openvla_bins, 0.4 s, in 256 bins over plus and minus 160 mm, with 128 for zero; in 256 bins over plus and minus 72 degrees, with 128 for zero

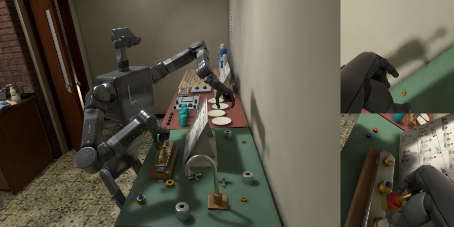R -52 165 1237, 10 93 36, 44 -37 82, 18, tips 15 24 124, 15 68 125, 6 44 63, -10 42 56, -22 41 51. L 295 -39 1260, 11 93 36, -97 2 23, 35, tips 15 -13 125, 15 -81 126, 6 -43 74, -10 -40 66, -21 -39 59. Base. Camera 747, -11 -92 -36

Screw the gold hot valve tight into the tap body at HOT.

143 101 198 127 119 124 7 128 128 128 128 128 128 128 128 128 128 128 128 128 128 128 128 128 128 128 128 128 92 128 128 128 128 128 128 128 128 128 128 128 128 128 128 128 128 128 128
